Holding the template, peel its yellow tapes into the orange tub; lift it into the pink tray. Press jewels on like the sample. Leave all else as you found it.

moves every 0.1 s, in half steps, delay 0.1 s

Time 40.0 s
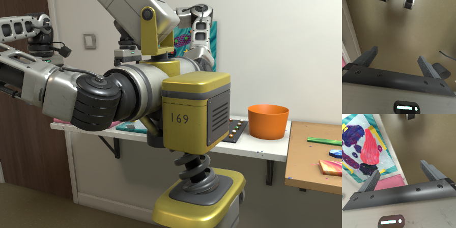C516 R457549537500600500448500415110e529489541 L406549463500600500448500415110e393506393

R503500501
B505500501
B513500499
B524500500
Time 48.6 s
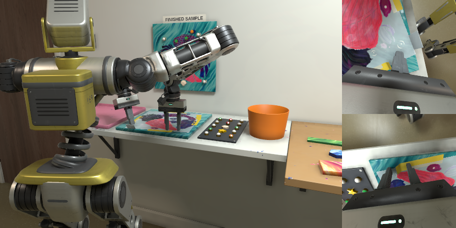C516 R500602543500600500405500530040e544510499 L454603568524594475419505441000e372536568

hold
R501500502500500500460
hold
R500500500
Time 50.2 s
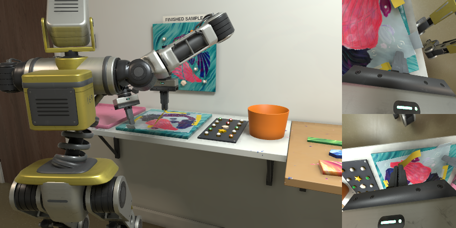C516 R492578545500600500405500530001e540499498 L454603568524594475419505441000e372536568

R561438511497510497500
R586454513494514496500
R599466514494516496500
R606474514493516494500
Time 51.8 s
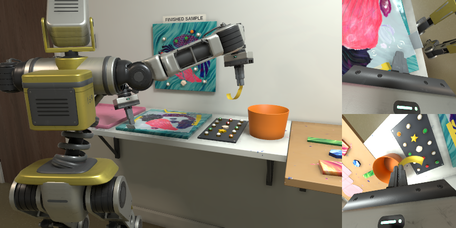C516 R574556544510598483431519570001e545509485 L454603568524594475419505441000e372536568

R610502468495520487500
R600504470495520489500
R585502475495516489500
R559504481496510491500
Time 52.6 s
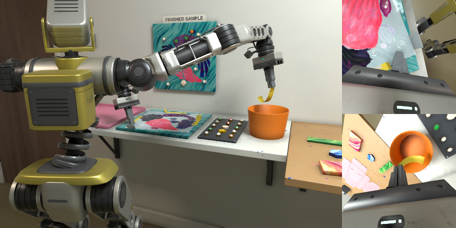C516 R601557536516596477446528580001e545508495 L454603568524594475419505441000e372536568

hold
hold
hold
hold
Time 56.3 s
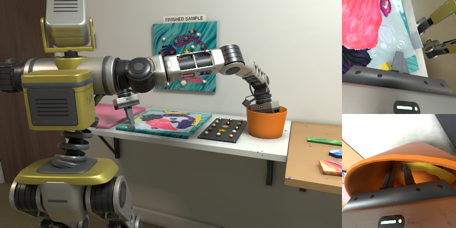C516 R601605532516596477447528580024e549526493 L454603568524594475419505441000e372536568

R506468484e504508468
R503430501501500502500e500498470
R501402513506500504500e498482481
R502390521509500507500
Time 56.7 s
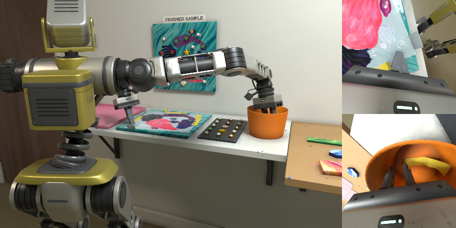C516 R602596531515596478447527580024e550526489 L454603568524594475419505441000e372536568

R503390527512500508500
R501402528512500508500
R501424523509500507500
R502452514507500506500
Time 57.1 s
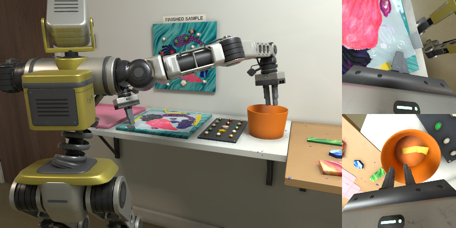C516 R602573536510599486446517582024e548518490 L454603568524594475419505441000e372536568

R501480508
hold
hold
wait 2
R480502515500496500516
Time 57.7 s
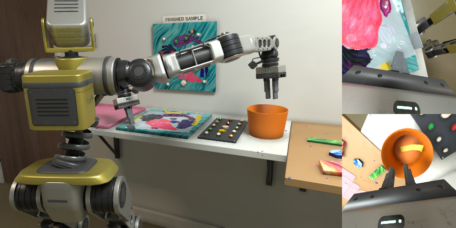C516 R602569537508599488445514582024e547515492 L454603568524594475419505441000e372536568

R456502534501492502500
R436500553502488504500
R423500563502486504500
R416502568502486504500
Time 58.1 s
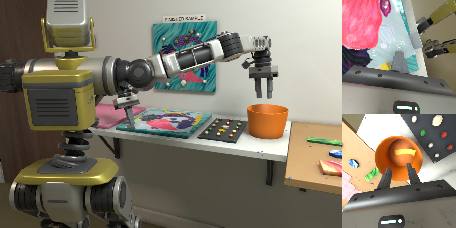C516 R594569543507599489441513580040e547514492 L454603568524594475419505441000e372536568

R414504569502486504500
R414508569502484504500
R414512569503484503500
R415516566503486503500
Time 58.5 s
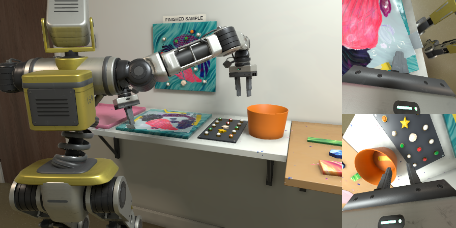C516 R576570558506599491432511573040e545510497 L454603568524594475419505441000e372536568

R416518568502486506500
R416520568502484506500
R418522568502484504500
R418522568503486503500
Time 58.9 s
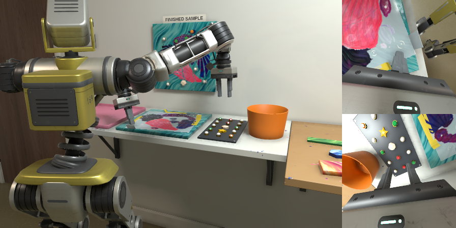C516 R558574572505600493424508565040e541506507 L454603568524594475419504441000e372536568

R418522568503486503500
R417522566503484503500
R417524566503484503500
R418524568503486503500
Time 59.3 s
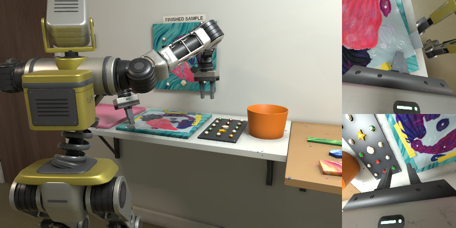C516 R540578586504600495417506556040e534504519 L454603568524594475419505441000e372536568

R418522568502486504500
R416522568502486504500
R416522568503484503500
R419522565503484503500e460536554
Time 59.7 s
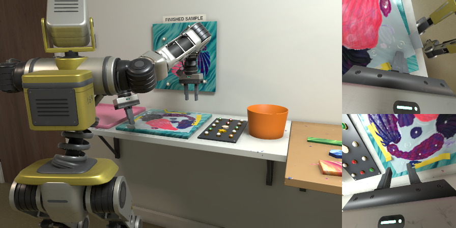C516 R522583600502600496412504547040e524506534 L454603568524594475419505441000e372536568

R443516544503490501500e480538535
R476508519e497524512
Re502506499
R503500501
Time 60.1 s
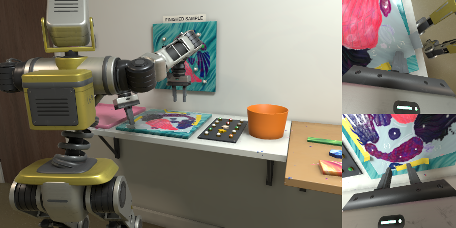C516 R510586609502600498409502540040e518513542 L454603568524594475419505441000e372536568

hold
R504500498
R517500484500510500500
R534498468500520500500
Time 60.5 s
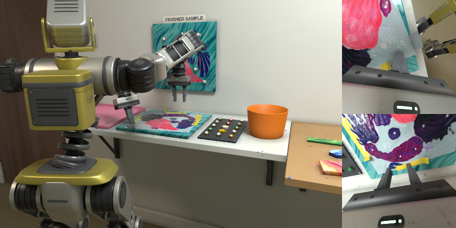C516 R511586609502600498409502541040e520512540 L454603568524594475419505441000e372536568

R551498452503528501500
R562496441503534501500
R566496435500538500500
R566496435500540500500
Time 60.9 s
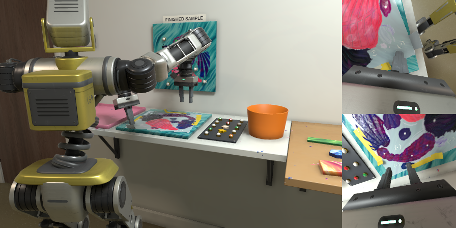C516 R520586600501600499418501557040e527510532 L454603568524594475419505441000e372536568

R567496437500538500500
R568496436500538500500
R567498437500538500500
R561498439500538500500
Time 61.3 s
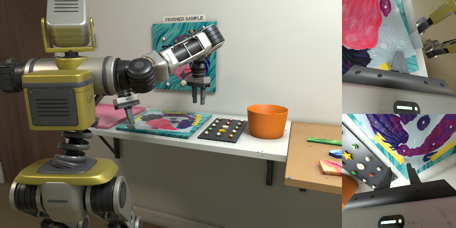C516 R534584586501600500437501578040e537509518 L454603568524594475419505441000e372536568

R554498449500538500500
R546500459500538500500
R534504468498538501500
R526506478498538501500
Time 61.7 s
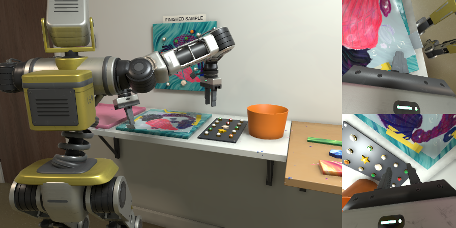C516 R546584575500600500462500592040e543511505 L454603568524594475419505441000e372536568

R514506492499540498500
R501508506500540500500e500502504
R483512522500538500500
R472516536500538500500
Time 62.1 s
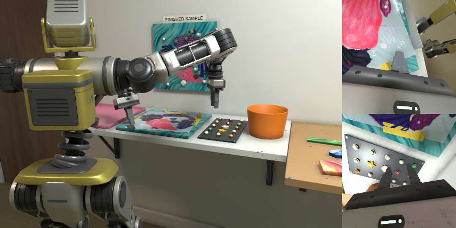C516 R549586573500600500494500600040e544512505 L454603568524594475419505441000e372536568

R454518555500538500500
R443520566500536500500
R440520564502532499500
R447518555503526501500
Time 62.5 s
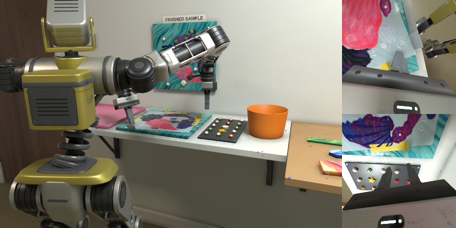C516 R540589583500600499518501598040e538509516 L454603568524594475419505441000e372536568

R469518535501514502500
R490520513
R501516502
R502510499502500499500
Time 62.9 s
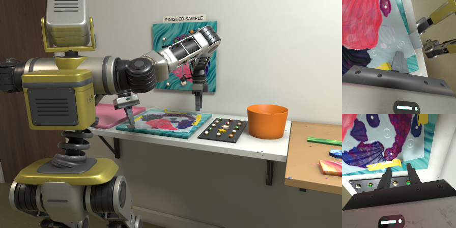C516 R533593591499600500529500596040e533510525 L454603568524594475419505441000e372536568

hold
hold
hold
R501522502
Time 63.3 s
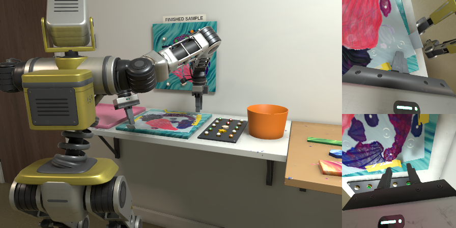C516 R533594591500600501529499596040e534510524 L454603568524594475419505441000e372536568

R500540504
R499542503
R501530502
R500516500
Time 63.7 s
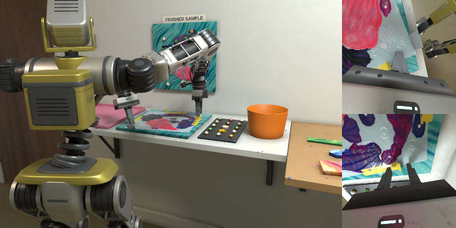C516 R533600591500600501529500596040e533513526 L454603568524594475419504441000e372536568

hold
hold
hold
R500500500500500500460
hold
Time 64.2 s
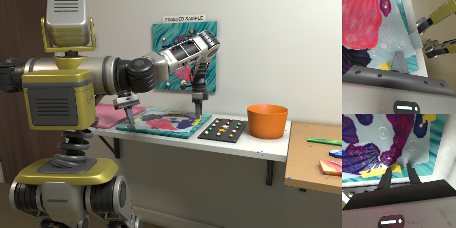C516 R533602591500600501529499596040e533513527 L454603568524594475419505441000e372536568

hold
hold
R500490496
R497472488
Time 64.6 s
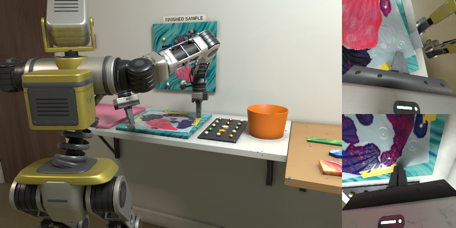C516 R533602591500600501529499596001e533513527 L454603568524594475419505441000e372536568

R495456483
R496448480
R495448478
R493446479
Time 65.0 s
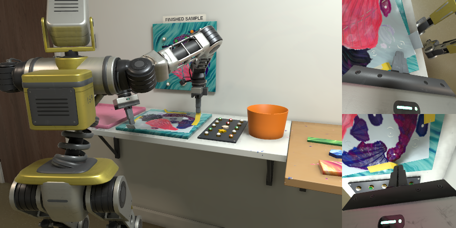C516 R532594587500600501529499596001e535509522 L454603568524594475419505441000e372536568

R493444479
R495442483e508484468
R502436484
R516424487
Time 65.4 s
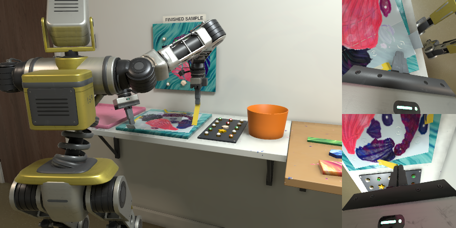C516 R530582583500600501529499596001e537504515 L454603568524594475419505441000e372536568

R537422480504500498500
R563434464507500497500
R582450452510500498500
R593462447512500497500
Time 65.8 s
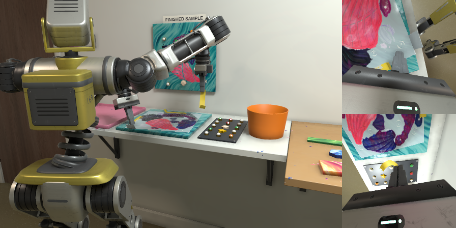C516 R538567578501600504529496596001e540502504 L454603568524594475419505441000e372536568

R597470446511500495500
R598476445511500495500
R598482445511500495500
R600486444511500495500e523590451
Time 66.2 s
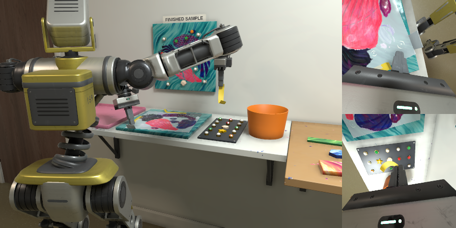C516 R558559567503599513529487595001e546511488 L454603568524594475419505441000e372536568

R600490444510500493500e521624478
R598494445510500493500
R598498445511500495500
R599502442511502495500
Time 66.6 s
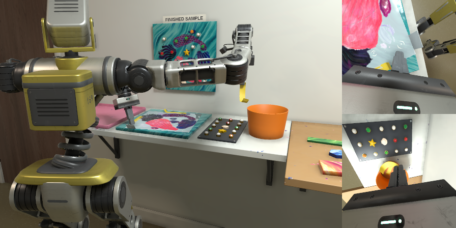C516 R579556555506597522528477593001e550535483 L454603568524594475419505441000e372536568

R593504443509502496500e497520493
R582504452507500495500
R558504467505500496500
R529508486
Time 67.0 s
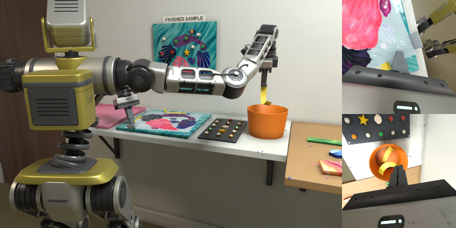C516 R599557543508595530527469591001e550543484 L454603568524594475419505441000e372536568

R508508499
R503504501
hold
hold
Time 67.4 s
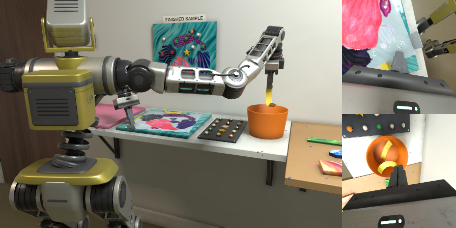C516 R601558542508595531528468591001e550543484 L454603568524594475419505441000e372536568

R500500500
hold
hold
hold
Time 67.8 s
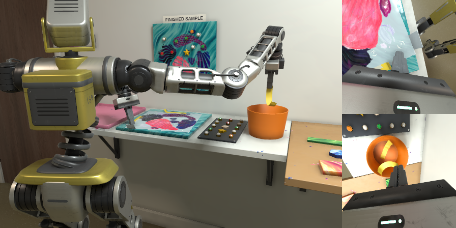C516 R601558542509595531528468591001e550543484 L454603568524594475419505441000e372536568

R501526502
R501552502
R502578499
R501590493
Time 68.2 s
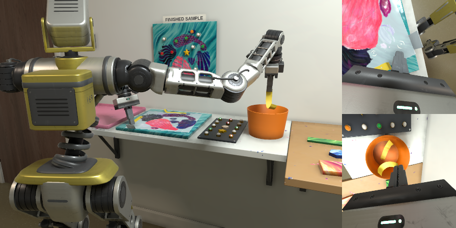C516 R601563542509595531528468591001e549548484 L454603568524594475419505441000e372536568

R498592481
R497582473
R497566468
R497554473
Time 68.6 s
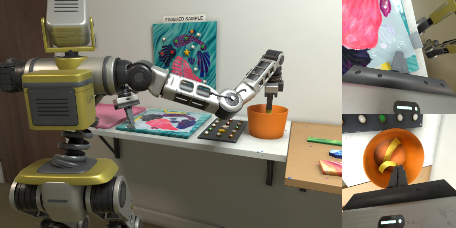C516 R600582539509595531528468591001e545562482 L454603568524594475419504441000e372536568

R503542492
R509536516
R513532536e501498523
R516532543
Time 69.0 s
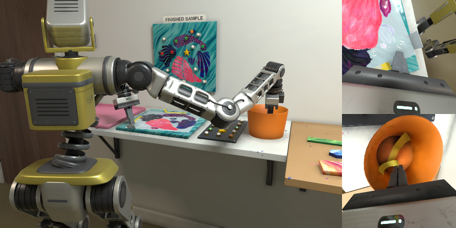C516 R601592537509595531528468591001e543567482 L454603568524594475419505441000e372536568

R515536539
R513542529
R507546521
R504542514
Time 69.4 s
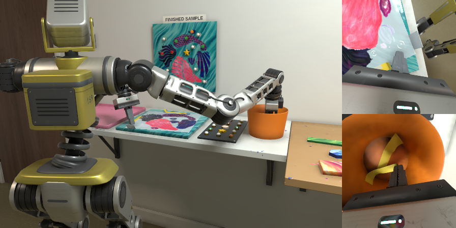C516 R604600545509595530528469591001e543566487 L454603568524594475419505441000e372536568

R501534506
R501524502
hold
R500508500
